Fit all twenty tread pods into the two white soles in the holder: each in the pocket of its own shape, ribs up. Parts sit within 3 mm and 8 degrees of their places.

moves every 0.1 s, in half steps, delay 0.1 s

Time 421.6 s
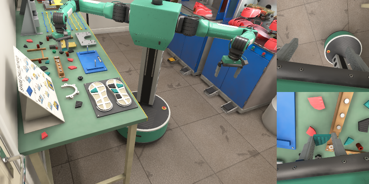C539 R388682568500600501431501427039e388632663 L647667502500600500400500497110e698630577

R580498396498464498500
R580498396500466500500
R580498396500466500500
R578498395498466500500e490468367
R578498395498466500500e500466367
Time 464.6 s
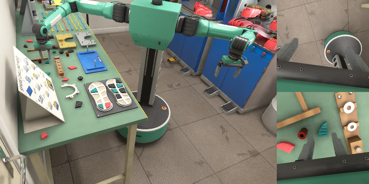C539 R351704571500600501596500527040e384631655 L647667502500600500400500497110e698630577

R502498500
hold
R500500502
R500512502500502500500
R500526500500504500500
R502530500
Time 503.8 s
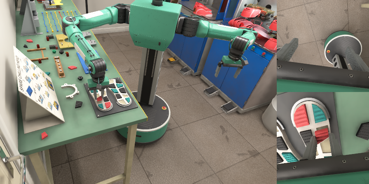C539 R460702473500600501407500464028e409628548 L647667502500600500400500497110e698631577

hold
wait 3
R497498504
hold
hold
R498498502
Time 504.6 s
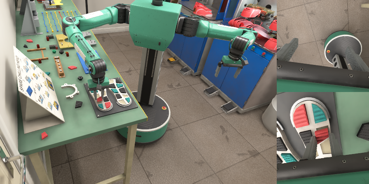C539 R460702473500600500407500464028e409629548 L647667502500600500400500497110e698631577

hold
hold
R498504502500502500500
R498512502
R498514502
R498512502
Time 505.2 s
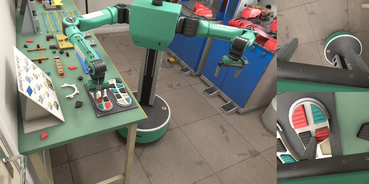C539 R459704473500600500406500465028e409629548 L647667502500600500400500497110e698631577

R499510504
R499510504
R500506502
hold
hold
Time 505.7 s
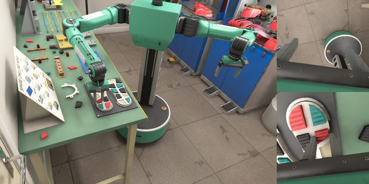C539 R459706473499600500406500465028e409631548 L647667502500600500400500497110e698631577

R500502502500500500510
R500502502500500500505
hold
R498498502
R497494504
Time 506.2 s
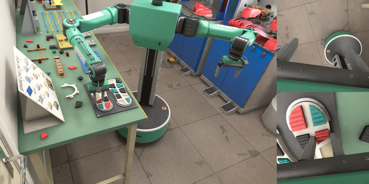C539 R460707472499600500406500465033e409631548 L647667502500600500400500497110e698631577

R497486504
R495464507e498474500
R487434514500502500500e487460512
R467412530500508502500
R442404554498512502500
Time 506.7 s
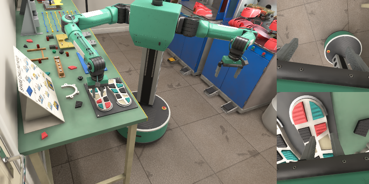C539 R458697474499600500406499466033e407626549 L647667502500600500400500497110e698631577

R420420572498516502538
R406448583498518502500e432476593
R401474588498518502500e434484603
R398490590498520502500
R398498590497520504500
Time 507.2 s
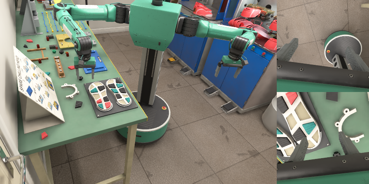C539 R435682494497600497402497481071e391618572 L647667502500600500400500497110e698631577

R398500592497520504500
R400500592498520502500
R400500590498520502500e473506615
R401500588497520504500
R403498589497520504500
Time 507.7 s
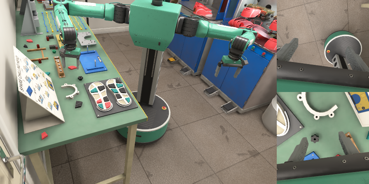C539 R409682518494600495400494500071e379621605 L647667502500600500400500497110e698632577

R402498591498518502500
R400500590496518501500
R400500590496520501500
R402500591496520501500
R402498591495520503500
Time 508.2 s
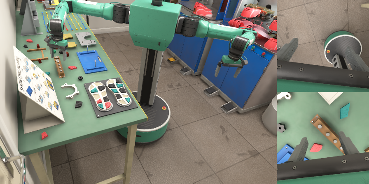C539 R383682542492599492402493518071e379626636 L647667502500600500400500497110e698632577

R401498588495520503500
R403498589496520501500
R403498589496520501500
R403498589496518501500e527516560
R402500591496518501500e526518554
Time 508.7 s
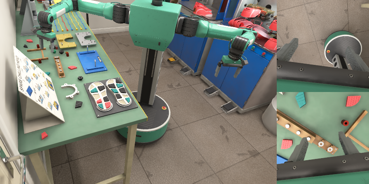C539 R357682566489599490407494536071e386630660 L647667502500600500400500497110e698632577

R403500589495520503500e524514546
R402500591495520503500e521508539
R403498589496520501500e517512528
R403498589496520501500
R403498589493520503500
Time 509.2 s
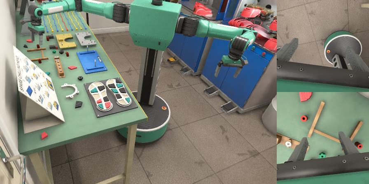C539 R330682590487598487415495552071e392634671 L647667502500600500400500497110e698631577

R404498591493520503500
R405496589494518501500e497506495
R403496587494518501500
R406500583496518501500
R413504578495518503500
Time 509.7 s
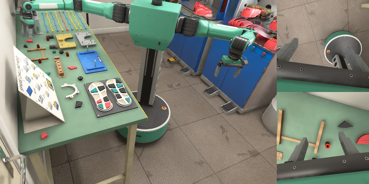C539 R304682614484597484425499566071e392635672 L647667502500600500400500497110e698631577

R431524562495514503500
R455552542498510502500
R476572520500506502500
R491580506
R500568500
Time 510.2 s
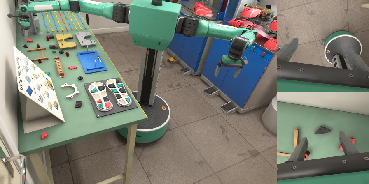C539 R291695626482597483432501573071e388633665 L647667502500600500400500497110e698631577

R502542500
R502518500
Re498508498
hold
hold
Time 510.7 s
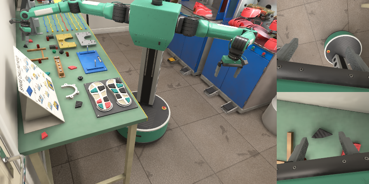C539 R291704626482597483432500573071e388634663 L647667502500600500400500497110e698631577

hold
hold
hold
R506496501
hold
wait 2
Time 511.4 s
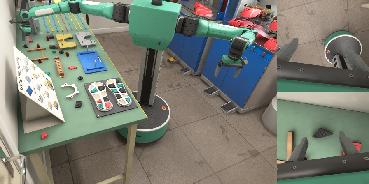C539 R291704626482597483432500573071e388635664 L647667502500600500400500497110e698631577

R504506499510500490500
R504514499520502480500
R503514496524504474500
R502512498523504476500
R500514498515500487500
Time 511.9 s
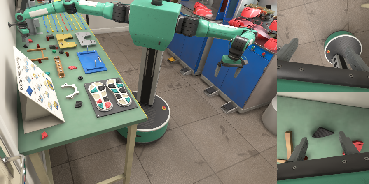C539 R292707625497600496433501575071e383631651 L647667502500600500400500497110e698631577

R502518498
R503516505
R501508504
Re500506502
R502498498e501504504
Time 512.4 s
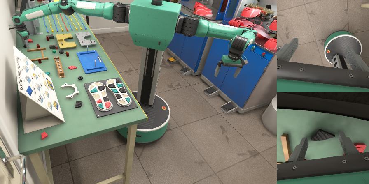C539 R292712626501600501433500574071e379629638 L647667502500600500400500497110e698631577

Re501504506
R502496502500502500473
R502496502
hold
hold
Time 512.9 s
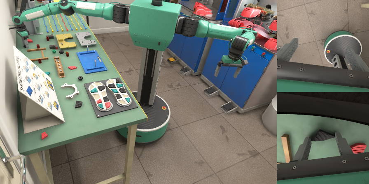C539 R292711625501600501434500575056e379630638 L647667502500600500400500497110e698632577

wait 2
R504492501
R504480501
R504456503
R505432503
R511412504
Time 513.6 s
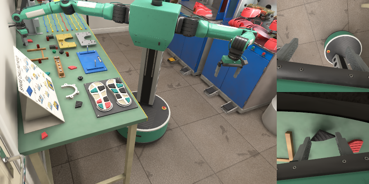C539 R292705625500600501433500575056e380629642 L647667502500600500400500497110e698632576

R520406510498500498500e513508556
R544414523e527518579
R570430537
R592456549
R607484558
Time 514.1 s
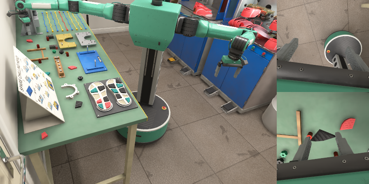C539 R302684630500600500434500575056e387634662 L647667502500600500400500497110e698631576

R613518559
R609544555500498498500
R595572548e576544578
R576590538500500498500
R546592524
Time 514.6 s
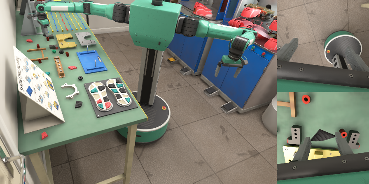C539 R329694644499600501433499575056e407645689 L647667502500600500400500497110e698631576

R524580511
R509554504
R504528501e502514498
R500514500
R500510502
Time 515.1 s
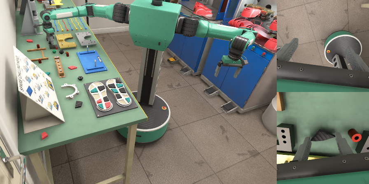C539 R334709646500600501433500575056e413650693 L647667502500600500400500497110e698632576

R502506502
R502504500
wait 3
R500500500500500500500
hold
hold
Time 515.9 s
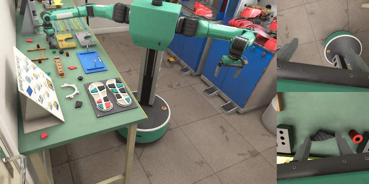C539 R333710646499600501433499575056e413651693 L647667502500600500400500497110e698632576

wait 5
R500500500500500500510
R500500500500500500508
hold
R502498502
R502496502
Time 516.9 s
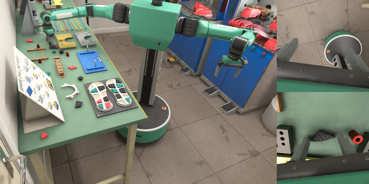C539 R333711646500600501433499575064e413651693 L647667502500600500400500497110e698632576

R502492502
R502486500
R502472500
R500462500498496500500
R500468500498484500500
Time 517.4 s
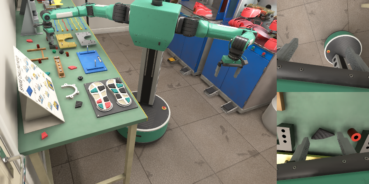C539 R334708646500600501433499575064e413650693 L647667502500600500400500497110e698632576

R500482498500468500500
R501492496500450500500e495496497
R500498498500436500500e495496497
R500500498500428500500
R500500498500426500500
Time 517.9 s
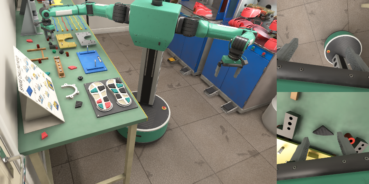C539 R333703645500600500412500547064e412648693 L647667502500600500400500497110e698632576

R499498496500424500500e496490499
R499498496500424500500
R499500496500424500500
R501500496500428500500e500494500
R501500496500436502500
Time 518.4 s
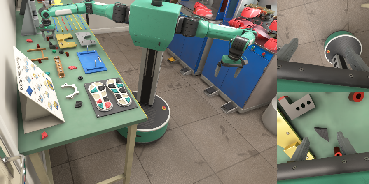C539 R333703644500600501402500478064e411644693 L647667502500600500400500497110e698632576

R500500498500446502476
R500498500500466500500
R500498500500484500500
R502498500500494500500
hold
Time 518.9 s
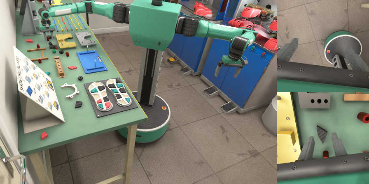C539 R333703643500600501419500441040e411643693 L647667502500600500400500497110e698632576

hold
hold
R500500500
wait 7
R502514502
R504528503
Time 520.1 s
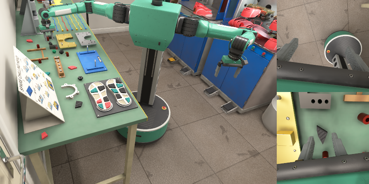C539 R333704643500600501419500441040e411643693 L647667502500600500400500497110e698632576

R504530503e500514498
R502526500
R500518500
R500510500
hold
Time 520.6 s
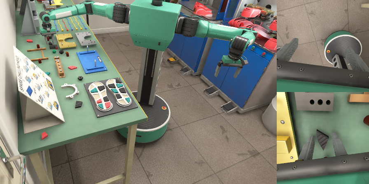C539 R333711643500600501419500441040e411645693 L647667502500600500400500497110e698632576

hold
R502498502500500500473
hold
hold
hold
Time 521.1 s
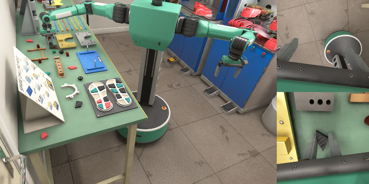C539 R333711644500600501419500441025e411645693 L647667502500600500400500497110e698632576

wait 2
R500490500
R500478500
R502452500
R502426500e501486504
R502406498500498500500e501482504
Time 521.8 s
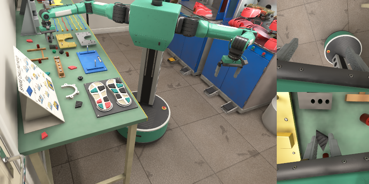C539 R333704644500600501419500441025e411644693 L647667502500600500400500497110e698632576

R505402495e498480502
R518414481500490500500e494480499
R532434464500480498500e498490500
R553464439500468498500
R570486416500458500500
